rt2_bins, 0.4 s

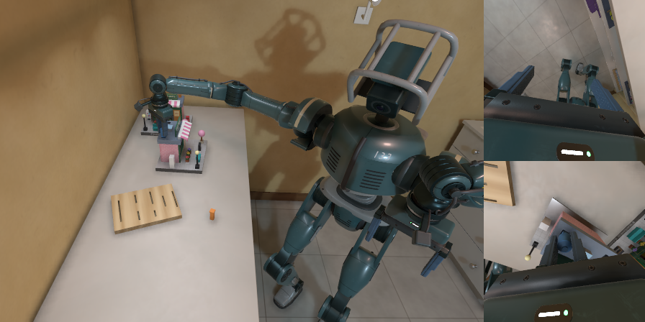R 312 -726 946, 0 0 -100, -3 -100 0, 25. L 359 211 1110, 0 0 -100, 0 -100 0, 110. Base. Camera 898 208 1624, -61 -51 -60, -68 73 7

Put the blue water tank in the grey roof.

0 129 128 126 128 128 128 209 128 128 128 128 128 128 0 128 128 128
